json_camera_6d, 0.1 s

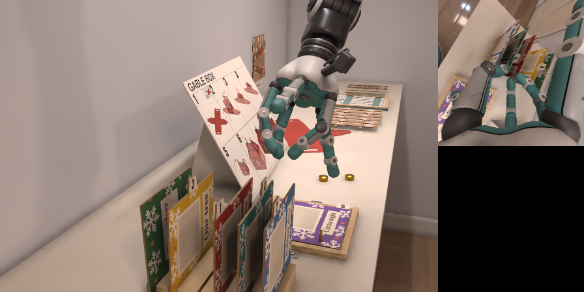R 99 4 681, -36 90 -25, -78 -14 61, 16, tips 0 -16 147, 113 -37 129, 10 13 146, -9 13 147, -111 -36 131. Camera 1244, -2 -95 -32
{"arm": {"position": [0.099, 0.004, 0.681], "rotation": [-0.520, -0.409, -0.750, -0.777, -0.139, 0.614], "gripper": 0.016, "thumb": [0.000, -0.016, 0.147], "index": [0.113, -0.037, 0.129], "middle": [0.010, 0.013, 0.146], "ring": [-0.009, 0.013, 0.147], "little": [-0.111, -0.036, 0.131]}}

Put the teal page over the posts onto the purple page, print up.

{"arm": {"position": [0.078, 0.007, 0.653], "rotation": [-0.394, -0.337, -0.855, -0.859, -0.198, 0.473], "gripper": 0.016, "thumb": [0.000, -0.016, 0.147], "index": [0.113, -0.037, 0.129], "middle": [0.010, 0.013, 0.146], "ring": [-0.010, 0.014, 0.147], "little": [-0.113, -0.037, 0.129]}}
